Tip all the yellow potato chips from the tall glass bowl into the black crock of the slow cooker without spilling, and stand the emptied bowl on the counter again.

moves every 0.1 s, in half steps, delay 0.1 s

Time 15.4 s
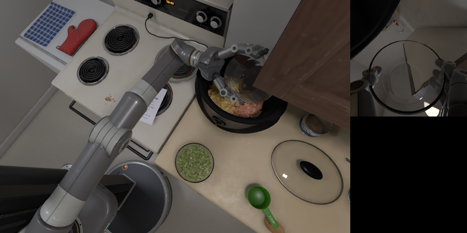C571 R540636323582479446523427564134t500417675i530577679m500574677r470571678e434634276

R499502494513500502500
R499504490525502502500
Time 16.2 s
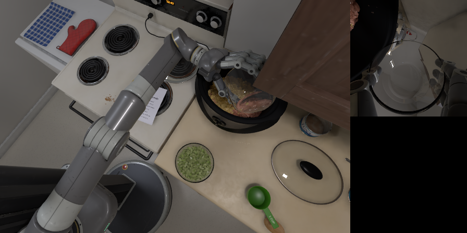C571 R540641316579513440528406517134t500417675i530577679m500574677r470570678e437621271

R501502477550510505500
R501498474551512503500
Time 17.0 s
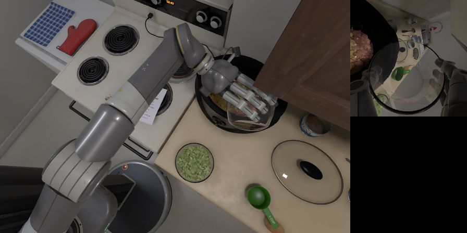C571 R538641298572555456523423441134t500417675i530577679m500574677r470570678e437585242

R474516413544512496500
R472530412541512496500
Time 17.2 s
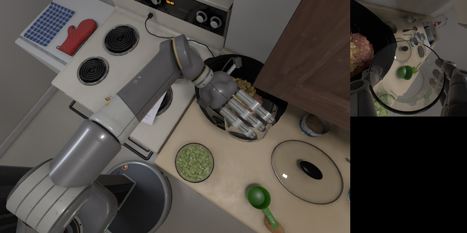C571 R536643289571560464518434427134t500417675i530577679m500574677r470570678e433575231

R472540412539510495500e446438426
R476548414538510494500
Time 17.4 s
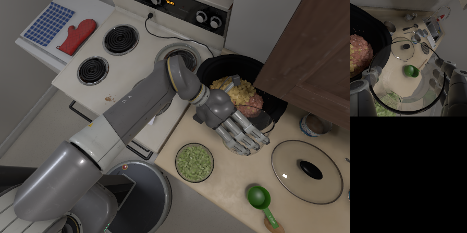C571 R533647279571564471513447416134t500417675i530577679m500574677r470570678e427568222

R478554418536510493500
R485562425537508491500
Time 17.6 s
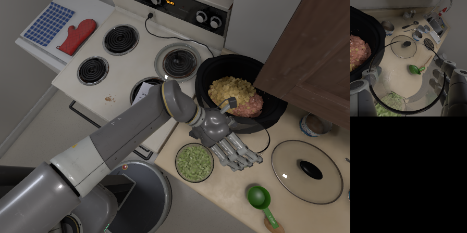C571 R530653270572565478509459409134t500417675i530577679m500574677r470571677e422564216

R493568435540508491500
R503566449534506492500
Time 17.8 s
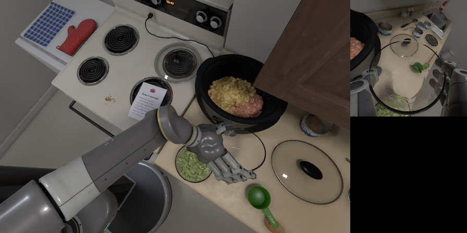C571 R529661262575565486504474404134t500417675i530577679m500574677r470571677e419562213

R512562465529502493500e509502497
R518562473524500492500
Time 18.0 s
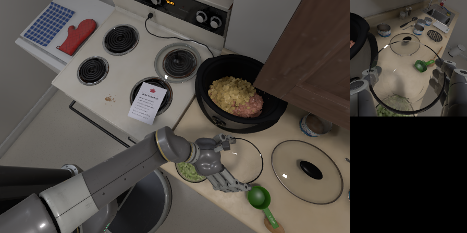C571 R530668257576564493502486401134t500417675i530577679m500574677r470571677e420562212

R518568476518496495500
R521578476512492496500e565532474
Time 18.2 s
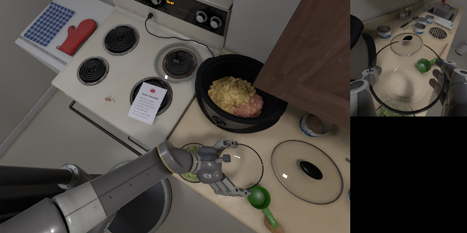C571 R532676255578563499502495400134t500417675i530577679m500574677r470571677e424564212

R518580483507494497500e574540472
R509576494504496498500e565542488
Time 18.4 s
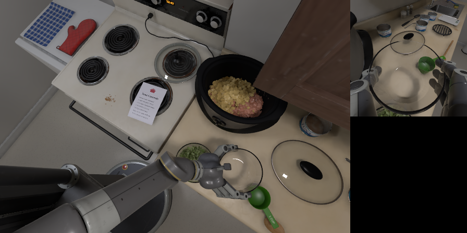C571 R534685252578562503505499400134t500417675i530577679m500574677r470571677e433568208

R501562503501498498500
R498548503
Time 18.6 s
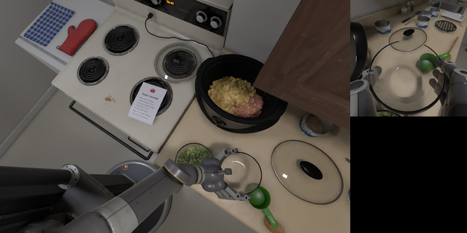C571 R535694252578562505506500400134t500417675i530577679m500574677r470571677e438572208

R500534500
R500524500
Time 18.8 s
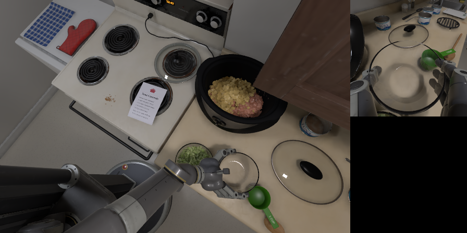C571 R535699252578562504506500400134t500417675i530577679m500574677r470571677e442575209

R500514500
R500510500
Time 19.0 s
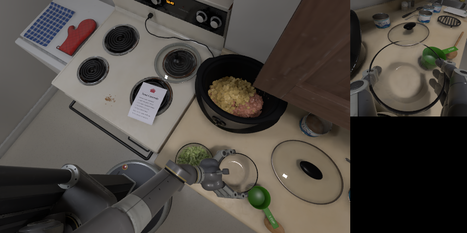C571 R535701252579562504506500400134t500417675i530577679m500574677r470571677e443576209

hold
R498500499
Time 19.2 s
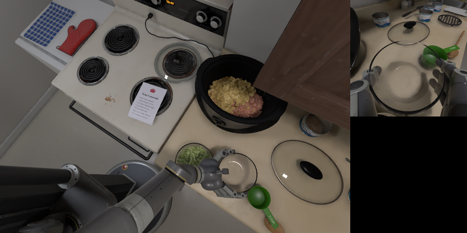C571 R535702252579562504506500400134t500417675i530577679m500574677r470571677e444577209

hold
hold
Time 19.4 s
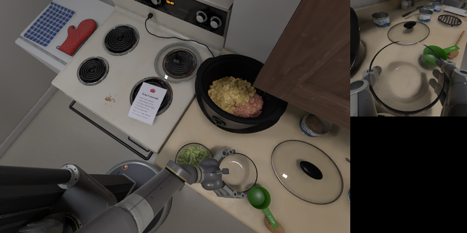C571 R535702252579562504506500400134t500417675i530577679m500574677r470571677e444577209

Rt500518504i500493502m500487502r500488502
R498500499t500505502i500498501m500496501r500497501
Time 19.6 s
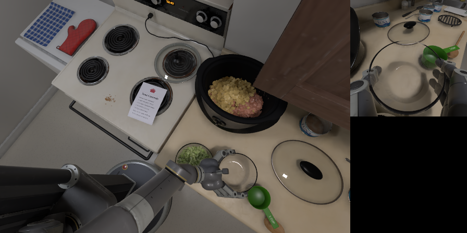C571 R535702252579562504506500400134t500417675i530577679m500574677r470571677e444577209

Rt500499500i500501500m500501500r500501500
R497498498t500498500i500502500m500502500r500502500
